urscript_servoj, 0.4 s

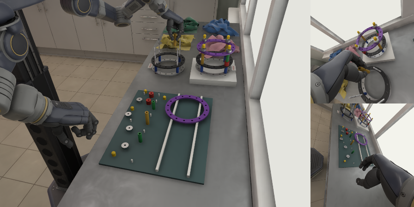R joints 88 65 -55 100 98 -102 -46, 368 -374 218, 0 0 -100, 57 82 0, 33, tips 14 23 125, 24 71 125, 6 71 126, -10 40 66, -21 39 59. L joints 66 64 -65 110 39 -99 50, 484 346 193, 0 0 -100, -88 -47 0, 5, tips 14 -35 124, 24 -53 125, 7 -56 125, -10 -43 56, -22 -42 51. Torso joints 665. Base. Camera 675 -721 641, -22 76 -62, 97 24 -4
servoj([1.5362, 1.1369, -0.9604, 1.7448, 1.7132, -1.7846, -0.7976]) # right
rq_move(168) # right
set_thumb([0.014, 0.023, 0.125]) # right
set_index([0.024, 0.071, 0.125]) # right
set_middle([0.006, 0.071, 0.126]) # right
set_ring([-0.010, 0.040, 0.066]) # right
set_little([-0.021, 0.039, 0.059]) # right
servoj([1.1499, 1.1247, -1.1325, 1.9224, 0.6798, -1.7309, 0.8727]) # left
rq_move(242) # left
set_thumb([0.014, -0.035, 0.124]) # left
set_index([0.024, -0.053, 0.125]) # left
set_middle([0.007, -0.056, 0.125]) # left
set_ring([-0.010, -0.043, 0.056]) # left
set_little([-0.022, -0.042, 0.051]) # left
set_torso([0.665])
set_base([0.000, 0.000, 0.0000])

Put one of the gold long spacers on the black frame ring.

rq_move(169) # right
set_ring([-0.010, 0.041, 0.065]) # right
servoj([1.2462, 1.1709, -1.0489, 1.7641, 0.7516, -1.6454, 0.6877]) # left
rq_move(255) # left
set_thumb([0.017, -0.047, 0.120]) # left
set_index([0.022, -0.048, 0.123]) # left
set_middle([0.006, -0.051, 0.122]) # left
set_ring([-0.010, -0.044, 0.055]) # left
set_little([-0.021, -0.041, 0.051]) # left
